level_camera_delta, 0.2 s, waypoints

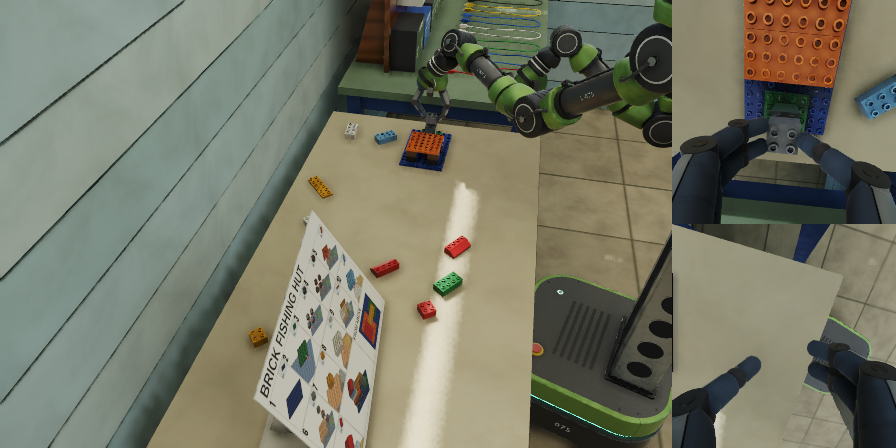R 501 861 1374, 0 100 0, 100 0 6, 45, tips 0 -31 145, 12 31 146, -12 31 146. L 254 896 1464, 5 100 -2, -95 5 30, 26, tips 0 21 144, 12 -22 146, -12 -22 146. Base. Camera 1724, -3 67 74, 100 4 0

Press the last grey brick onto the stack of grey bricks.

R500500500500500500501t500501500i500499500m500500500 L500505500501500500485t500480492i500518493m500518494 B500500500
